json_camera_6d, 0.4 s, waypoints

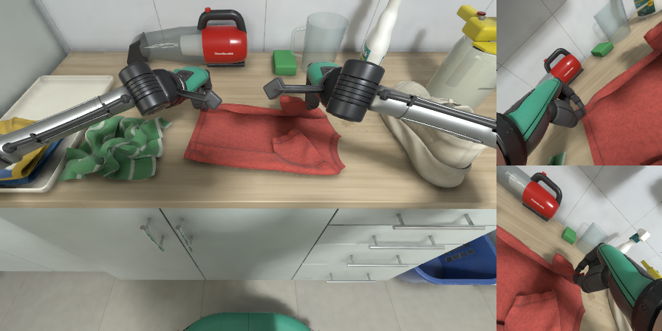R 135 -139 525, 3 29 96, 6 -96 29, 0, tips 14 40 123, 16 55 124, 7 45 63, -10 43 56, -22 41 51. L -102 -152 582, 9 31 95, -25 93 -28, 0, tips 16 -40 123, 17 -54 124, 7 -45 62, -10 -43 56, -22 -42 51. Base. Head 0 46. Camera 1292, 0 -60 -80
{"right": {"position": [0.135, -0.139, 0.525], "rotation": [-0.998, -0.049, 0.050, 0.061, -0.955, 0.289], "gripper": 0.000, "thumb": [0.014, 0.040, 0.123], "index": [0.016, 0.055, 0.124], "middle": [0.007, 0.045, 0.063], "ring": [-0.010, 0.043, 0.056], "little": [-0.022, 0.041, 0.051]}, "left": {"position": [-0.102, -0.152, 0.582], "rotation": [0.963, 0.213, -0.165, -0.253, 0.927, -0.278], "gripper": 0.000, "thumb": [0.016, -0.040, 0.123], "index": [0.017, -0.054, 0.124], "middle": [0.007, -0.045, 0.062], "ring": [-0.010, -0.043, 0.056], "little": [-0.022, -0.042, 0.051]}, "base": [0.000, 0.000, 0.000], "head": [0.001, 0.801]}

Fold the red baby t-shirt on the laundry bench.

{"right": {"position": [0.131, -0.114, 0.516], "rotation": [-0.992, -0.092, 0.084, 0.108, -0.973, 0.206], "gripper": 0.000, "thumb": [0.017, 0.055, 0.117], "index": [0.019, 0.039, 0.117], "middle": [0.007, 0.045, 0.063], "ring": [-0.011, 0.043, 0.056], "little": [-0.021, 0.041, 0.051]}, "left": {"position": [-0.103, -0.145, 0.578], "rotation": [0.967, 0.200, -0.156, -0.229, 0.954, -0.194], "gripper": 0.000, "thumb": [0.021, -0.077, 0.100], "index": [0.024, -0.020, 0.101], "middle": [0.006, -0.045, 0.062], "ring": [-0.011, -0.043, 0.056], "little": [-0.022, -0.042, 0.051]}, "base": [0.000, 0.000, 0.000], "head": [0.002, 0.801]}
